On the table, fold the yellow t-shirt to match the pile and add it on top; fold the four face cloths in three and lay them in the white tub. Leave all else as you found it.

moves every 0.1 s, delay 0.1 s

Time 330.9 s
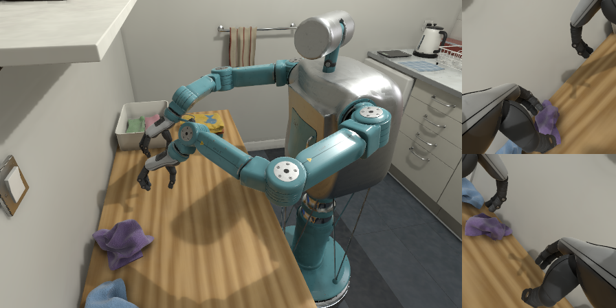C534 R433646469492600496407491463052t515514624i521580625m504580626e491604546 L444646424491600500599509509051t515486624i521420625m504420625e531609383

R504500502497501499500t500501500i500499500m500499500 L500504497500500502500t500503500i500497500m500497500
R507499503493501497500t500509499i500495499m500497499 L499508494499499504500
R511498505489502496500t500502500i500498500m500497500 L499513491499499506500
R514498506486503495500t500506500i500496500m500497500 L498515490499498507500
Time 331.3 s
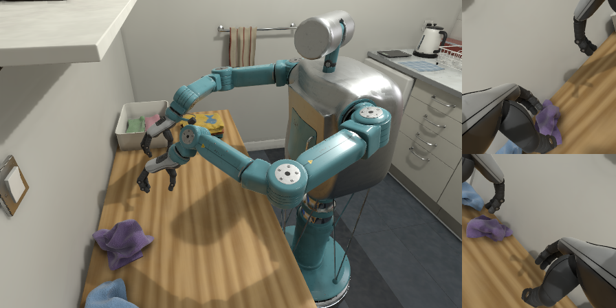C534 R434646470494599492407491465048t515516624i521579625m504579625e492605549 L443648422488599499599512510055t515488624i521418625m504418625e532610381

R515499506485503494500t501515498i500490499m500494499 L499517489499498507500
R515499506486503494500t500499500i500499500m500499500 L499516489499498508500
R515499506486503494500m500501500 L498516488499498508500
R515500506485503494500i500505501 L498516489499499508500
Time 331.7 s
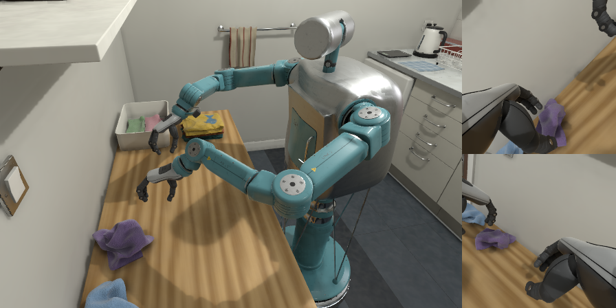C534 R441645471500596471405491471031t516526623i521571625m504574625e494609559 L442654417477597497597523512057t515489624i521417625m504417625e536616378

R515501507485502494500 L498516490499499508500
R515501506485502494500m500501500 L498515491499498508500
R514501506485503494500e512508521 L498515491499498508500
R514502506486503494500 L498515491499498507500
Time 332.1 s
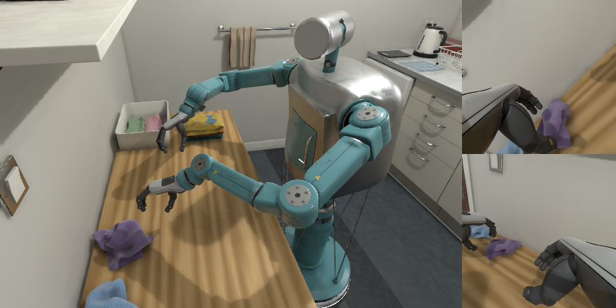C534 R448645473506587451403494476044t515518624i521576626m504576625e499615569 L441661413466594495593534514057t515489624i521417625m504417625e540622376

R515502505485503496500 L498515492498498507500
R515502505485504497500 L498514493498498507500
R515503505485504497500 L498514493499499507500
R515503504485504498500 L498514492499499507500e505510501
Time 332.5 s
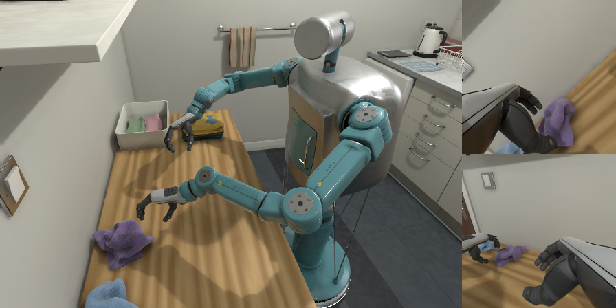C534 R454645475508573432402495483044t515517624i521576626m504577625e506619577 L440667409457590492589544515057t515489624i521417625m504417625e544628377

R515503503485504498500 L498514492499498506500
R515503502484504497500 L498513493498498506500
R515504502484504497500 L497513494498498507500
R515505502485504498500 L497513494499499507500
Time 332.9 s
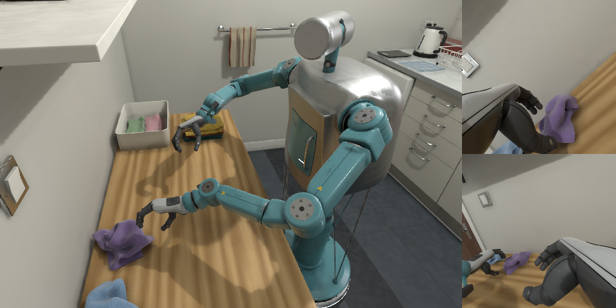C534 R460645475506556417401496490044t515517624i521576626m504577625e514627583 L438673406449585489584552516057t515489624i521417625m504417625e546632378

R515505501485504498500 L498512494499499507500
R516505500484504498500 L498512494499498506500
R516505500484504498500 L498512495499498506500
R514505500485504498500 L498512495498499506500
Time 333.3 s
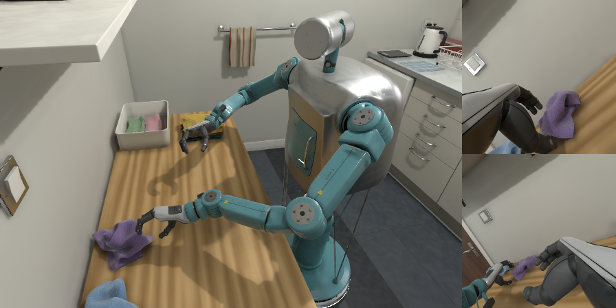C534 R467646476502535406400497497044t515517624i521576626m504577625e525638585 L437678403441580487578561517057t515489624i521417625m504417625e548638381

R511505499488504498500 L499509497498499505500
R508504500492503498500 L499506498499499504500
L499503499
R501500500499500500500 L500502500
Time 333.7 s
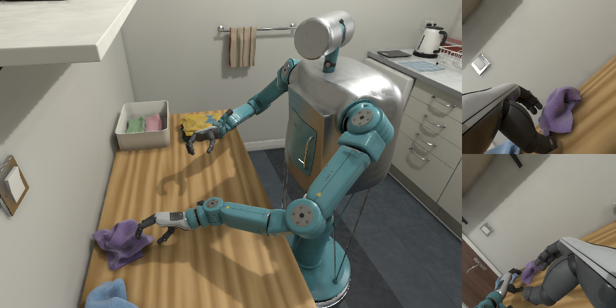C534 R472648475498518402400500502044t515517624i521576626m504577625e536649582 L436681402435575484573566517057t515489624i521417625m504417625e549642384

hold
hold
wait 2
L499499500
hold
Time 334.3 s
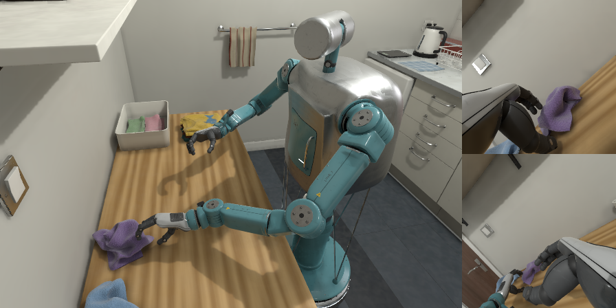C534 R472648475498517402400500502044t515517624i521576626m504577625e537649582 L436682402435574484572567517057t515489624i521417625m504417625e549642385

hold
hold
L499501500500500501500t500502500i500498500m500499500
L497502499500500502500
L494503498500500502500i500499500m500499500
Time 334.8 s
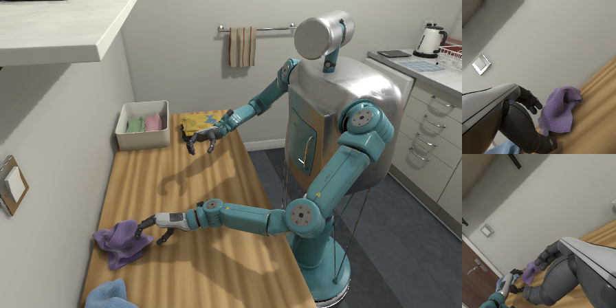C534 R472648475498518402400500502044t515517624i521576626m504577625e537649582 L435682402434574484572568517058t515490624i521416625m504417625e549642385

L492503497500500502500
L491501497500500502500
L491501498
L491500498
